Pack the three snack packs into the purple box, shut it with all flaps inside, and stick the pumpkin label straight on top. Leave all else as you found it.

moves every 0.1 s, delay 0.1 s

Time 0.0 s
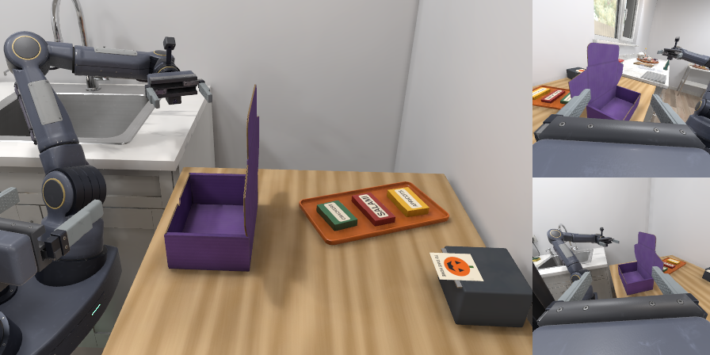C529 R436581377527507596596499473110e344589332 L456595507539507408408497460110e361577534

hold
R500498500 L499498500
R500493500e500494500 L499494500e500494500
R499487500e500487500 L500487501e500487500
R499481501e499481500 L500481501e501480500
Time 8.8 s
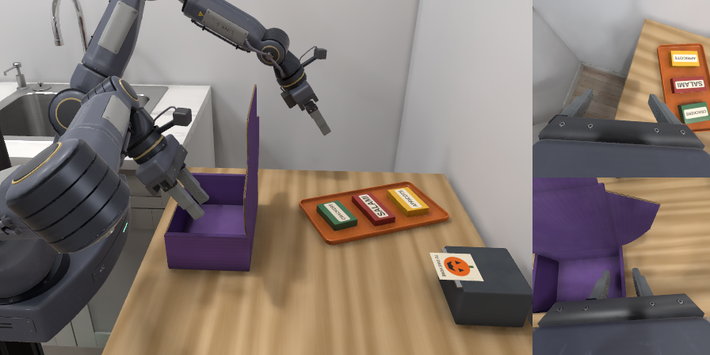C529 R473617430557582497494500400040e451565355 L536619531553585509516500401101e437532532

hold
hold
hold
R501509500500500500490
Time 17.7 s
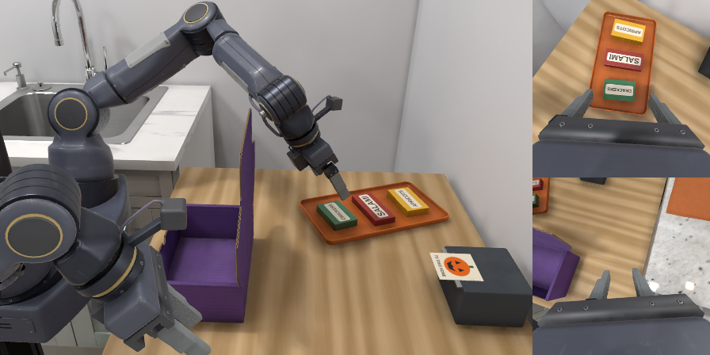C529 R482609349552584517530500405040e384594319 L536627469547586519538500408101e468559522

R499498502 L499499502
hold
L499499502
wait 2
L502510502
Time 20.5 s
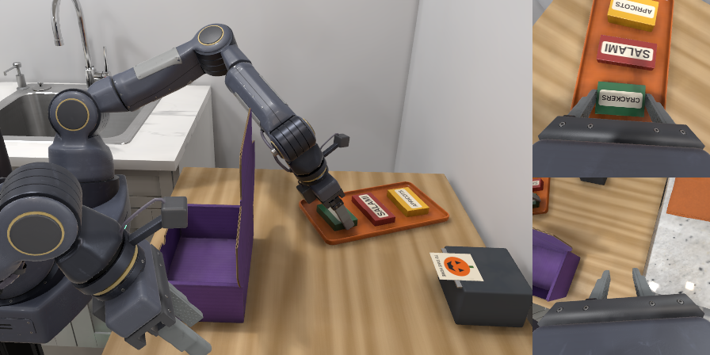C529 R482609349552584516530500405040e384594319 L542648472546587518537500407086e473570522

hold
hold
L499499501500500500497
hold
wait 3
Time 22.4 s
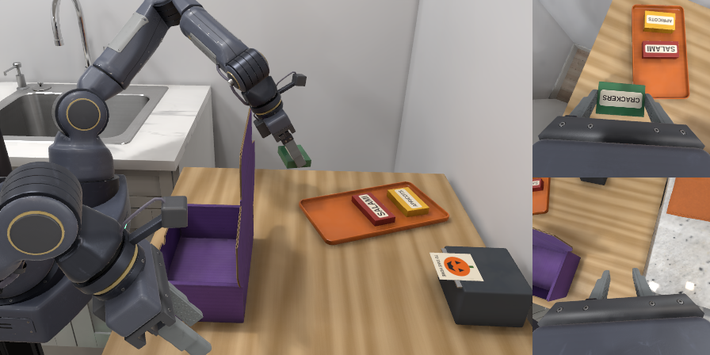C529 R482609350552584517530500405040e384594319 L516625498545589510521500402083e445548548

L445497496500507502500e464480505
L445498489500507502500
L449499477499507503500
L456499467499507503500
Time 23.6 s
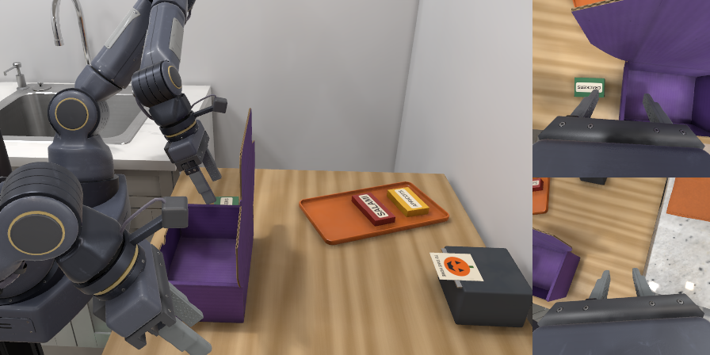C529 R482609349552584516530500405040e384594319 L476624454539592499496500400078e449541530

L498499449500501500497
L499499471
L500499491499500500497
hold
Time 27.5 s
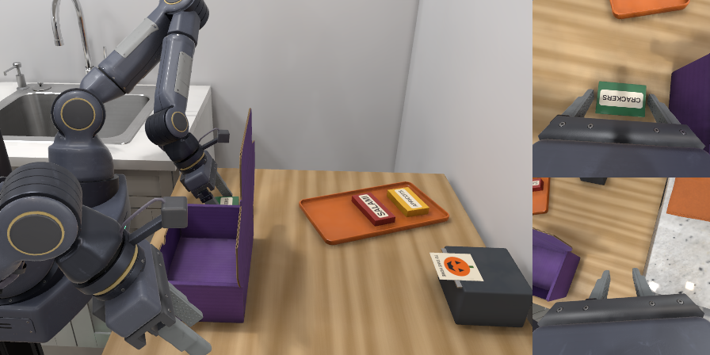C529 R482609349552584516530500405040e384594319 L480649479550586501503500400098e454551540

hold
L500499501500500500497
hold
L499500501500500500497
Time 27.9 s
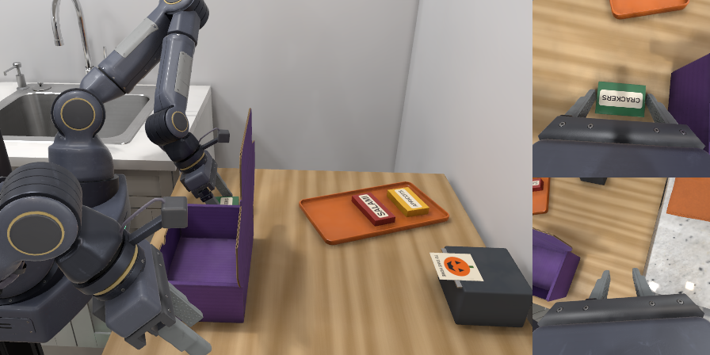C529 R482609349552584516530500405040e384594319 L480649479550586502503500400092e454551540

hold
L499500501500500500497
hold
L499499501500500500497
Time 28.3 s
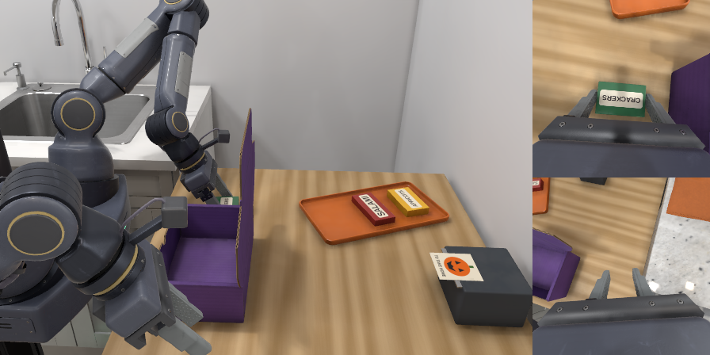C529 R482609349552584516530500405040e384594319 L480650479550587502503500400086e454551540

hold
hold
L499500500500500500497
hold
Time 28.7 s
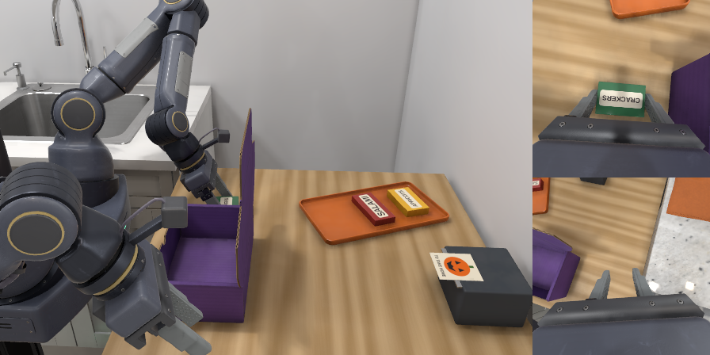C529 R482609349552584516530500405040e384594319 L480649479550587502503500400084e454551540

hold
hold
L497490501
L495478500499501501500
L492464500
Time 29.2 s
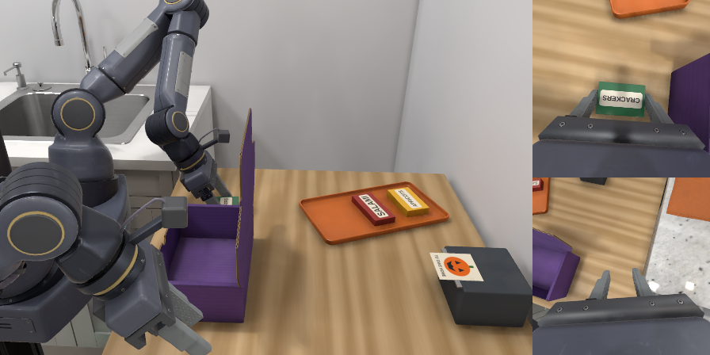C529 R482609349552584516530500405040e384594319 L480647479550587502503500400083e450547540

L489456498500502502500e454467505
L488453491500502503500e459472501
L490456481500502504500e474481495
L494470467500501503500e505495485
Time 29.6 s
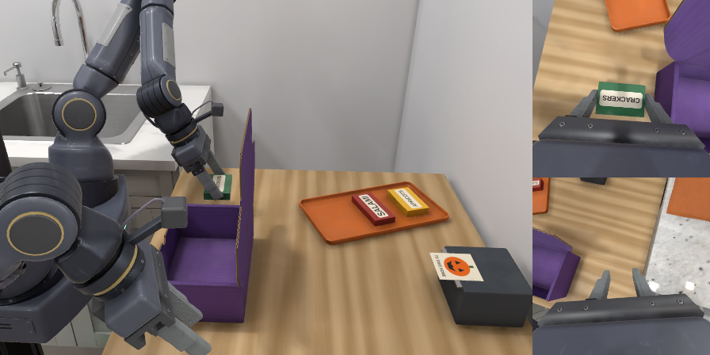C529 R482609350552583516530500405040e384594319 L476632477548588500500500400083e437537541

L496483455500502503500e531507473
L499495449500502503500e543513464
L500498448e542514457
L499501448500501502500
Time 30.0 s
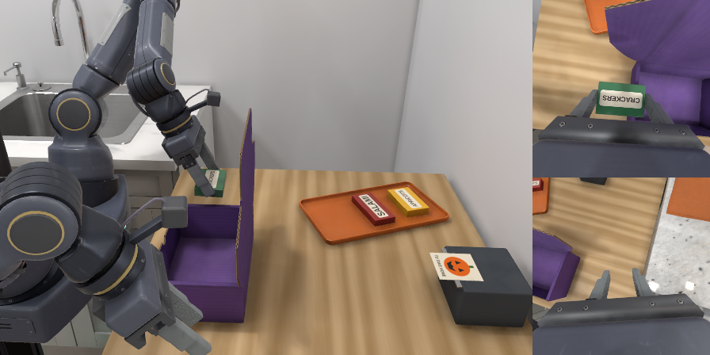C529 R482609349552584516530500405040e384594319 L475623460543590499498500400083e445538532

L499500448500501502500
L499500449500501502500
L500500451499501501500
L499500461499501501500e514513465
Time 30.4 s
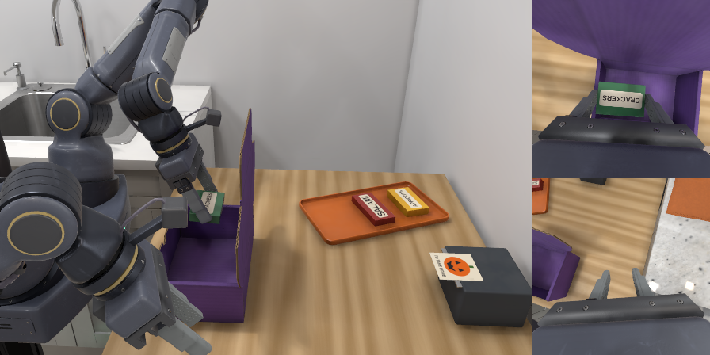C529 R482609349552584516530500405040e384594319 L475624438540591499497501400083e458543512

L499500472
L499499486
hold
hold
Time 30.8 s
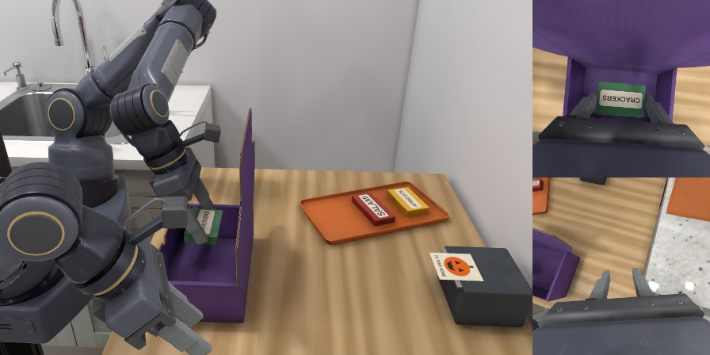C529 R482609349552584516530500405040e384594319 L475624426539592499496500400083e462547501

R499499501
L500501501
L500508501
L501517501
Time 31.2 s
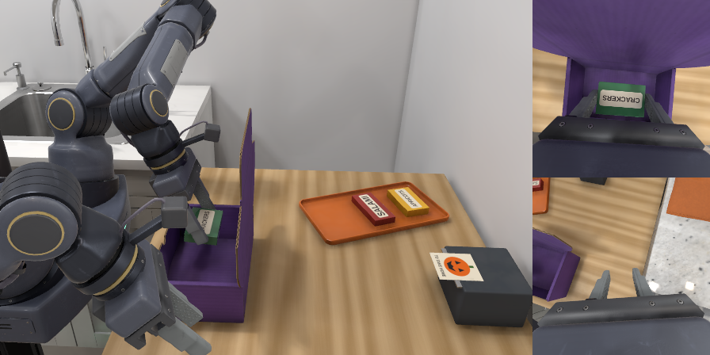C529 R482609349553583516530500405040e384594319 L475624426540592498496500400083e462547501

L502529501500501501500
L504539501
L505542502
L504539502e513521490
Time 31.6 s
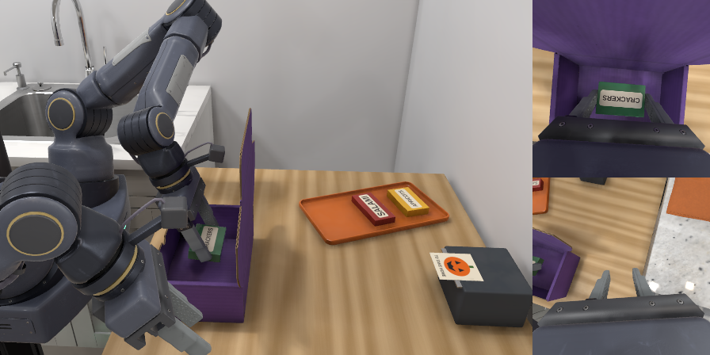C529 R482609349553584516530500405040e384594319 L477635425539592498495500400083e465552498

L503529501e511518493
L503518501
L502508501
hold
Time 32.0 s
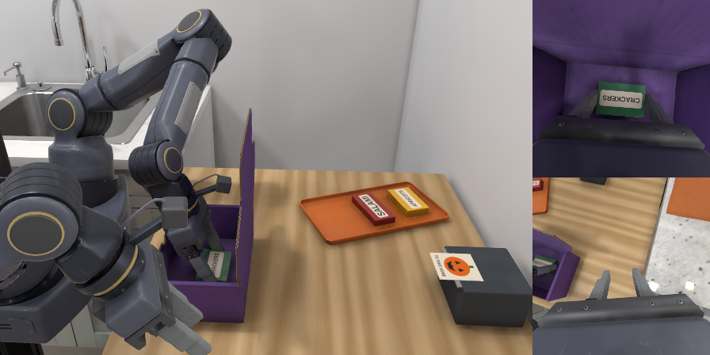C529 R482609349552584516530500405040e384594319 L479648426539592498495500400083e470558495

hold
hold
L499500501500500500516
hold
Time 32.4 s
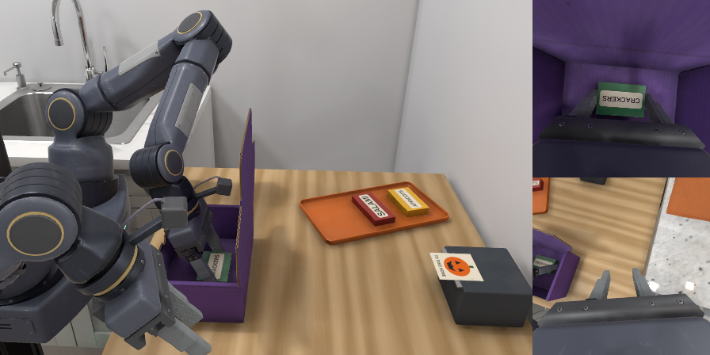C529 R482609349553583516530500405040e384594319 L479649426539592498495500400083e470559495

hold
hold
hold
hold
L499493501
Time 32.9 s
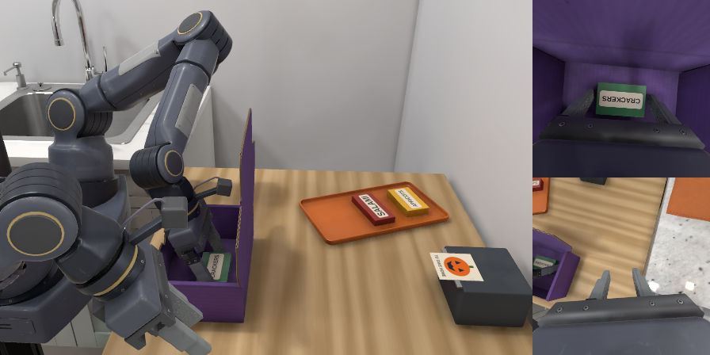C529 R482609349552583516530500405040e384594319 L479649426539592498495500400099e470559495

L497483501
L495470501
L493457501
L493452508
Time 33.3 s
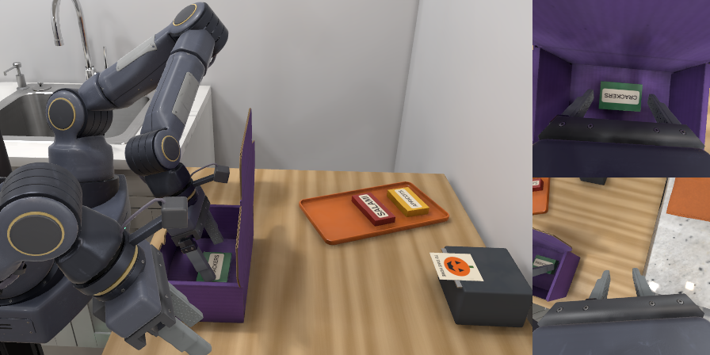C529 R482609349552583516530500405040e384594319 L478641426539592498495500400099e468555497

L493453519e483477528
L494466534e483481539
L497484546e483485546
L499496554e480487550
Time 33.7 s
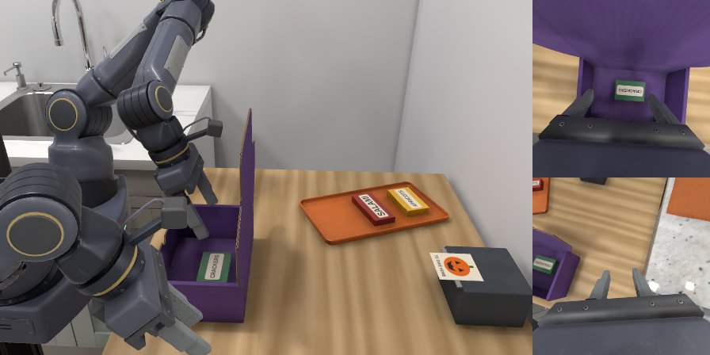C529 R482609349552583517530500405040e384594319 L475624435539592498495500400099e460546508

L500499557500501500500e475488553
L502500556500503500500e469490552
L505500555500505499500e462491552
L509500555500507499500e457493550
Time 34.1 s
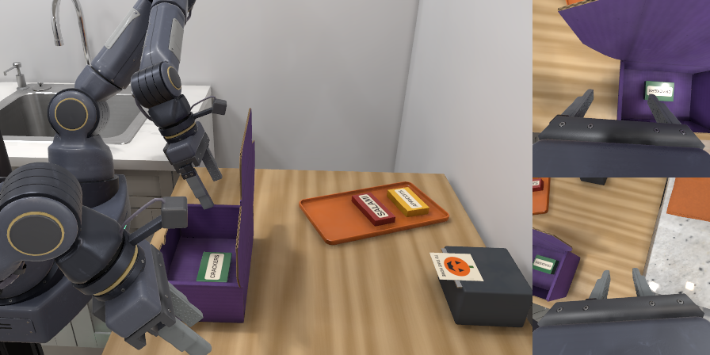C529 R482609349553583517530500405040e384594319 L476624458539592497492500400099e450540529

L512499553499510499500e453494546
L516499553499513499500e452497542
L519500551499515499500e456504537
L525500546499517498500e470514535
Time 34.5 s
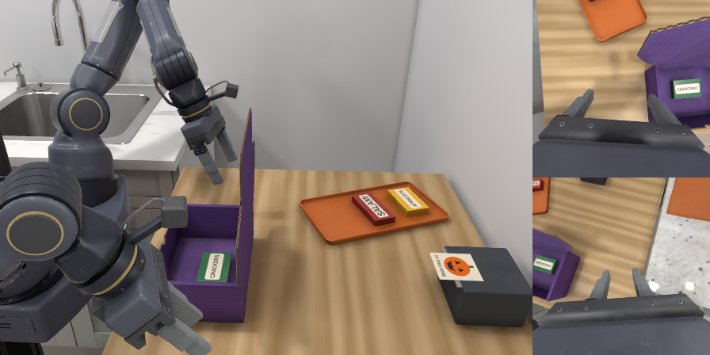C529 R482609349553583517530500405040e384594319 L481624479539591489476499403099e430538548

L532500541499518498500e486526536
L540500533499518498500
L546502523499518498500
L550501512499518498500
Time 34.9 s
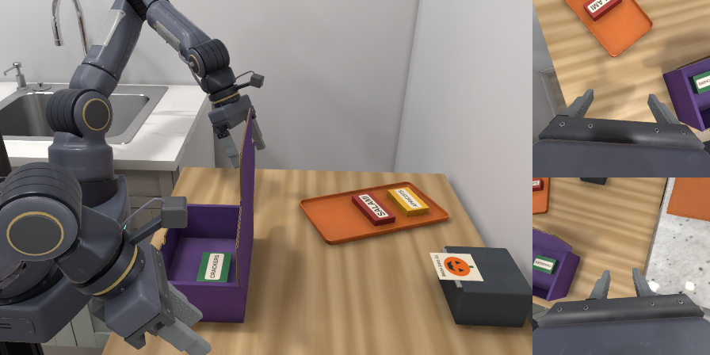C529 R482609350553583516530500405040e384594319 L496624494537590477453497412099e423548563

L552501504500518498500
L553502499500517498500
L554503496499517498500
L553504493499517498500
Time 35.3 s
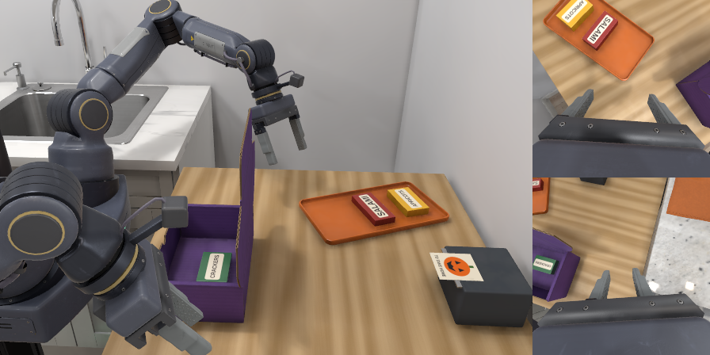C529 R482609350553584516530500405040e384594319 L517625496532589468432497426099e438564567

L552506490499517497500
L551508486499517497500
L549510483499517498500
L549511480499517498500
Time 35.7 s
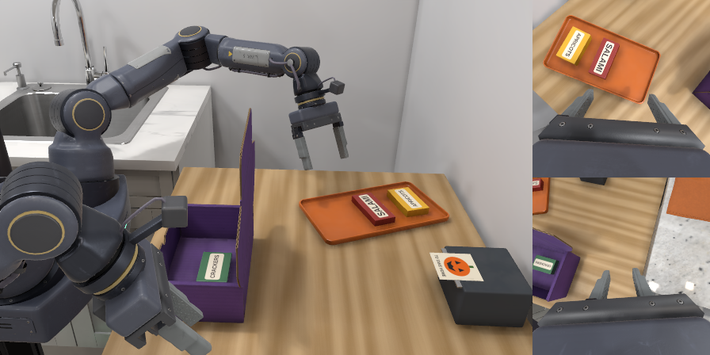C529 R482609350553584516530500405040e384594319 L539628492525588459417498445099e456578560

L548511478499516497500
L540510481500514497500
L532508484500512498500
L520504491500507499500
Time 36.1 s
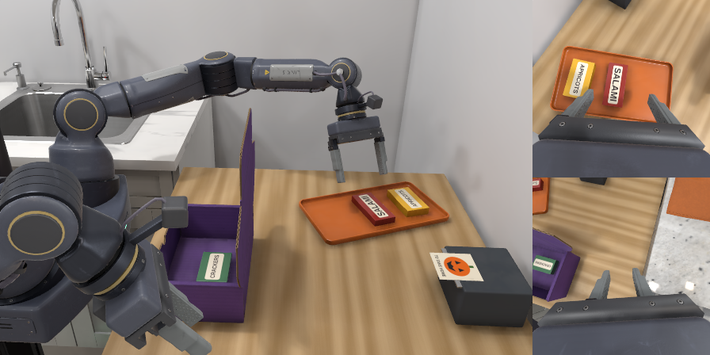C529 R482609349553584516530500405040e384594319 L557633484517587453406499465099e472589540

L508500496
hold
L499498501500500499500
L499499501
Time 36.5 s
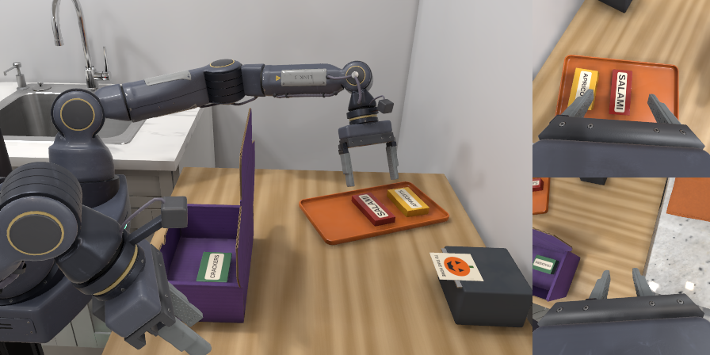C529 R482609349553583516530500405040e384594319 L561634482515586452405499469099e477591530

hold
hold
L500504500500500500467
L500509498
L500513496
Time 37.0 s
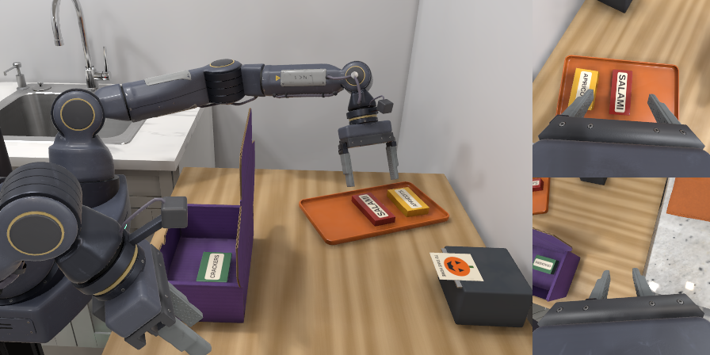C529 R482609349553583516530500405040e384594319 L561634482516586452405500469099e477592530

L500514496
L500518495
L501521494
L501522494
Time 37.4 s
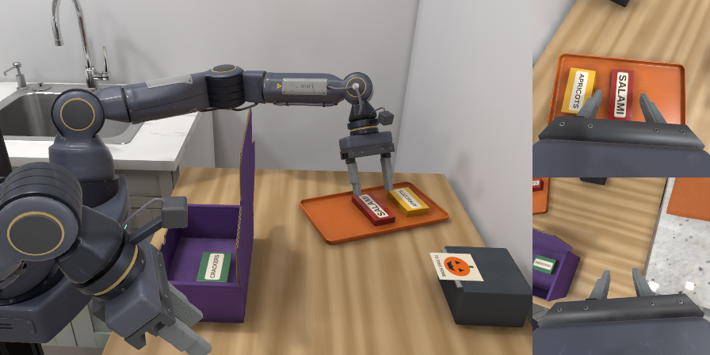C529 R482609349553584516530500405040e384594319 L562640480515586452405500469066e477595529

L501519495
L500512497
hold
hold
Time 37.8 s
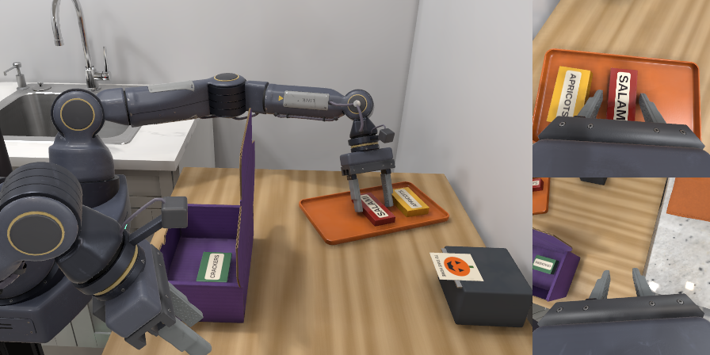C529 R482609349552584516530500405040e384594319 L563649477515586452405500469066e478599528

hold
L499499501500500500497
hold
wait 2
L498499500500500500497
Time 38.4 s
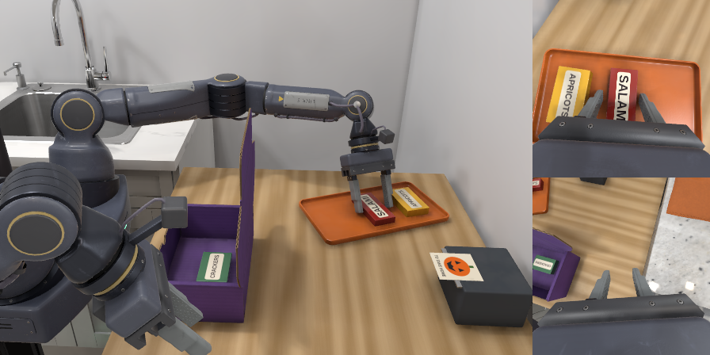C529 R482609349552584516530500405040e384594319 L563649477515586452405500469063e478599527

hold
L499499501500500499497
hold
L499499501500500500497
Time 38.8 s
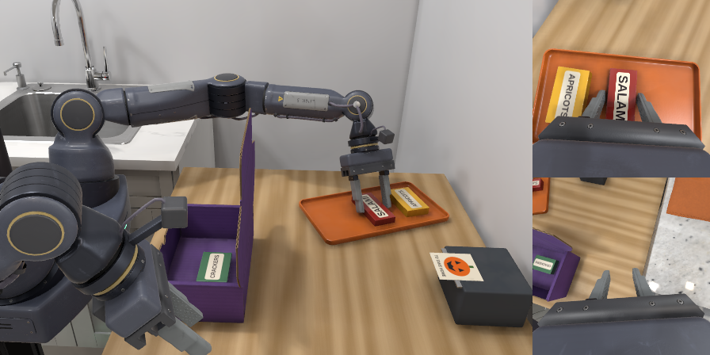C529 R482609349552584516530500405040e384594319 L562649477516586452405500469057e478599528

hold
L499499501500500500497
hold
L499499501500500500497
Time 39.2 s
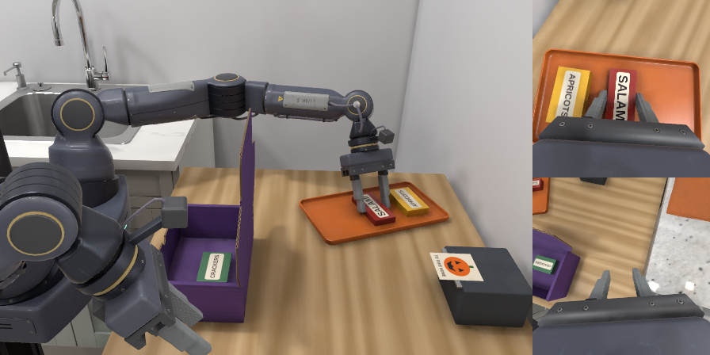C529 R482609349552584516530500405040e384594319 L563649477515586452405500469051e478599528

hold
hold
hold
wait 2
L498489504
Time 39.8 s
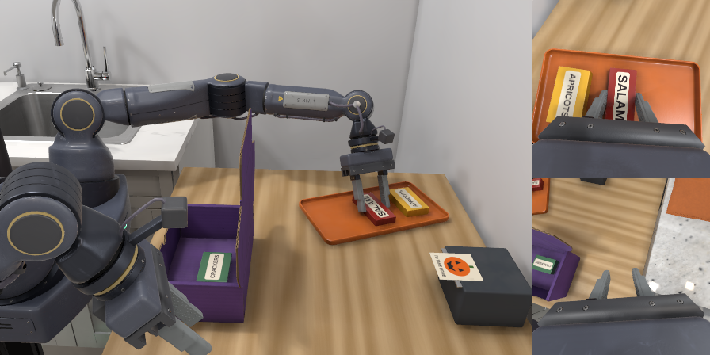C529 R482609349552584516530500405040e384594319 L563649477515586452405500469050e478599528

L496477507500499500500
L489464513500497500500
L481459518500495500500
L470464522500491500500
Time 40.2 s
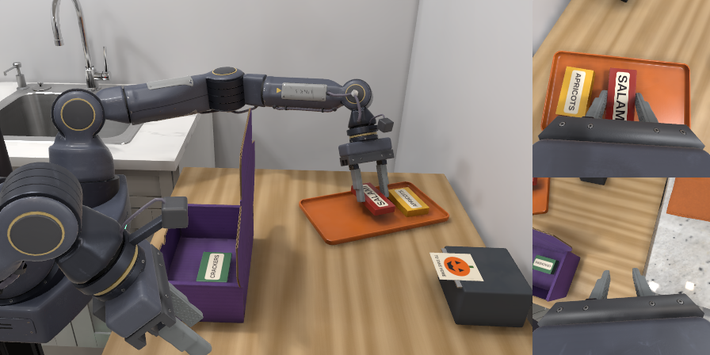C529 R482609349552584516530500405040e384594319 L561641480516587453405500467050e477595531

L460474522500487500500
L453483522500484500500
L450485522500483501500e458476548
L448488519500483501500
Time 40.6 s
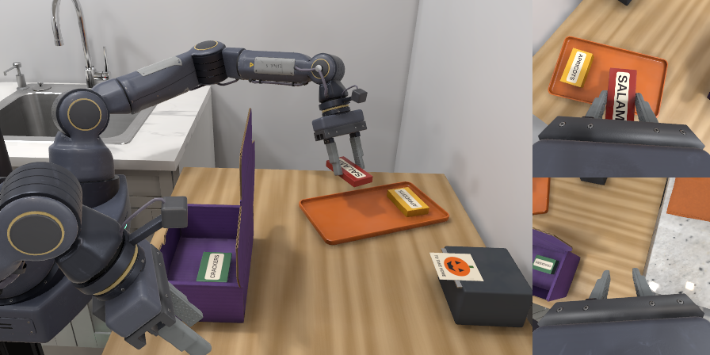C529 R482609350552584517530500405040e384594319 L546629488524587457412501452050e464584552

L448489516500483501500
L446492511500483501500
L445493508499483501500
L445495505500484501500
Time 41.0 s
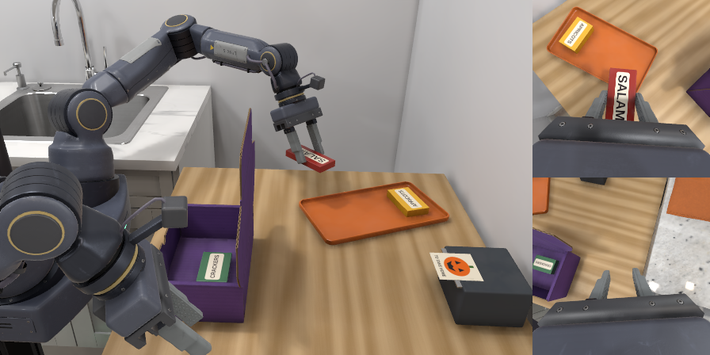C529 R482609350552584516530500405040e384594319 L525625495534587464427500431050e445571566

L444497503500483501500
L444497497500483500500
L447498491500482501500e464457483
L452498481500481501500e476458472
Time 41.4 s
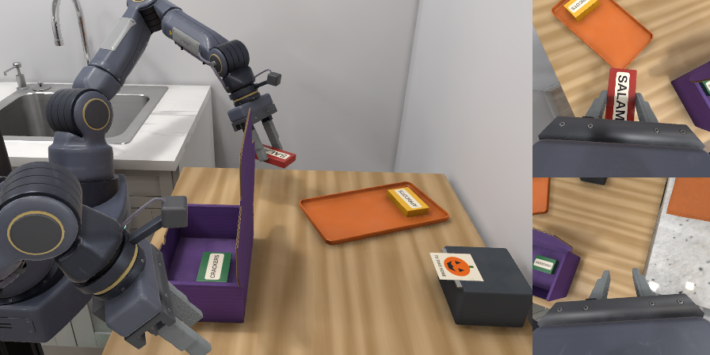C529 R482609350552584516530500405040e384594319 L502624496541587473446500416050e426553566

L458499472500481501500e491462465
L465499463500482501500e510473465
L473499459500483501500e530488469
L479500454500485501500e545498468
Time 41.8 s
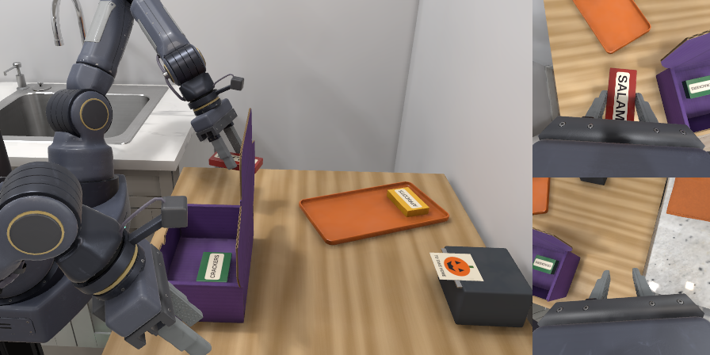C529 R482609349553584516530500405040e384594319 L485624485546588486470500405050e421538554

L483499452500486501500e552503462
L486499449500489501500e554507455
L489499447499491500500e549509449
L491500445499494500500e543510445
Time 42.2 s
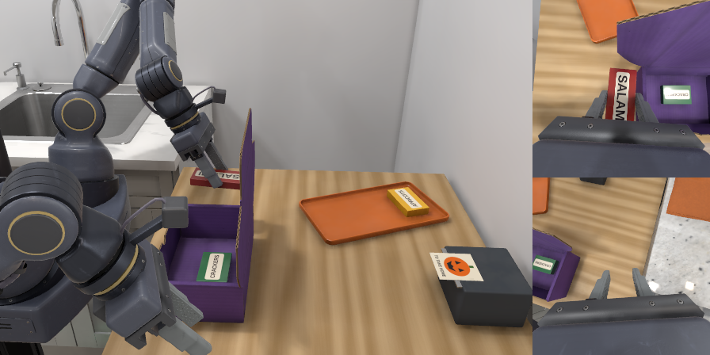C529 R482609349552584516530500405040e384594319 L478624465546588495489500401050e441538538

L494499444e535512443
L497498444500499500500e529513444
L499499444e523513445
L499499453e515511454
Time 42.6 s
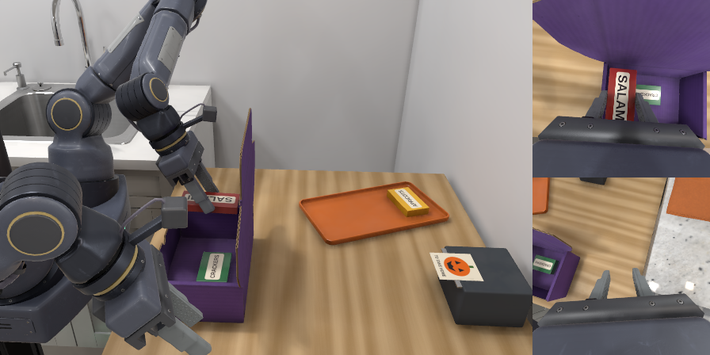C529 R482609349553584516530500405040e384594319 L476624442547588498495500400050e457543516

L499499464e508509465
L499499478e504506478
hold
hold
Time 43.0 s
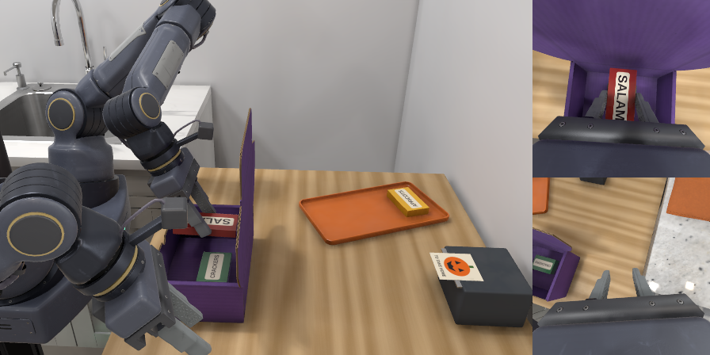C529 R482609349552584516530500405040e384594319 L476624426547588498495501400050e462547500

hold
L499501501
L500510500
L501521501
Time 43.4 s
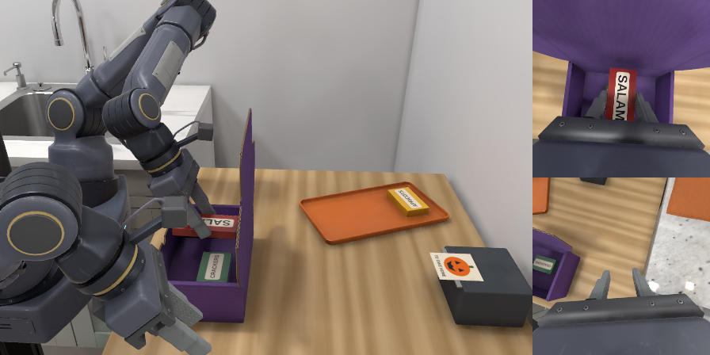C529 R482609349553584516530500405040e384594319 L476624426547588498495500400050e462547500

L503535501
L504543501
L504539501e514521489
L503527501e510517493
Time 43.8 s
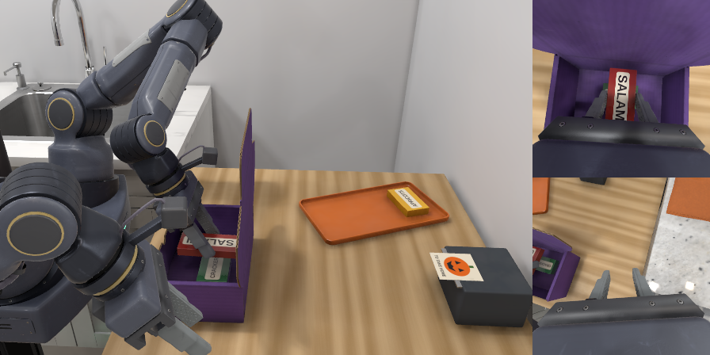C529 R482609349552584516530500405040e384594319 L478637426547588498495500400050e466552496

L501512501e505509497
L500503501
L500499501
hold
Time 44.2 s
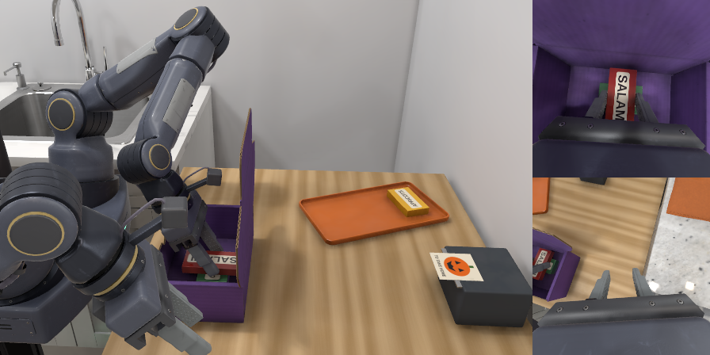C529 R482609349553583516530500405040e384594319 L479644425547588498495500400050e468557495

L499499501500500500514
hold
L499499501
hold
hold
